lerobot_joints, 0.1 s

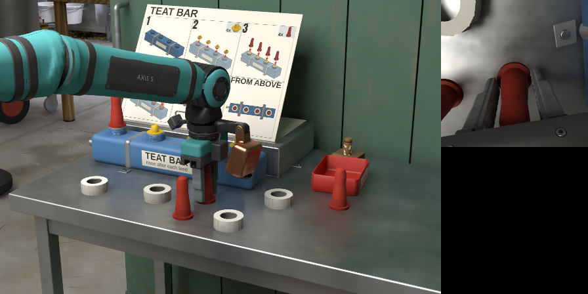R joints 7 -4 111 0 73 80, 600 -64 19, 0 0 -100, 100 6 1, 38. Camera -518 -839 583, 79 52 -32, 55 -84 -1
{"j1.pos": 6.8, "j2.pos": -4.3, "j3.pos": 110.8, "j4.pos": 0.2, "j5.pos": 73.1, "j6.pos": 79.8, "grip.pos": 35}

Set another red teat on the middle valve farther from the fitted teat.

{"j1.pos": 6.8, "j2.pos": -4.3, "j3.pos": 110.8, "j4.pos": 0.2, "j5.pos": 73.1, "j6.pos": 79.9, "grip.pos": 32}
